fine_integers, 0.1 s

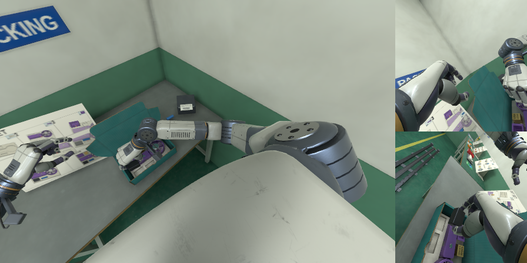R 459 63 921, 15 14 -98, -1 99 14, 30, tips 15 15 125, 15 75 125, 6 45 63, -10 43 56, -22 42 51. L 540 183 1101, 41 -71 -58, -29 50 -81, 22, tips 15 -21 124, 15 -73 125, 7 -44 74, -10 -40 66, -21 -39 59. Base. Camera 107 -42 1518, 45 -33 -83, -60 -80 0
45916,6257,92090,-34,29850,2156,3019,1497,1484,12452,1513,7484,12530,636,4522,6262,-1010,4296,5563,-2183,4162,5098,53956,18276,110149,-6780,25102,-12952,2245,1520,-2090,12403,1531,-7307,12535,655,-4364,7414,-979,-4049,6638,-2148,-3931,5938,0,0,0

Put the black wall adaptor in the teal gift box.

45914,6343,88343,-1243,29786,2392,1502,1525,2710,12249,1636,6264,12336,622,4448,6242,-1043,4243,5577,-2118,4084,5120,53915,18262,110164,-6778,25101,-12958,2283,1543,-2153,12406,1528,-7220,12532,654,-4370,7430,-983,-4052,6591,-2119,-3893,5920,1,9,0
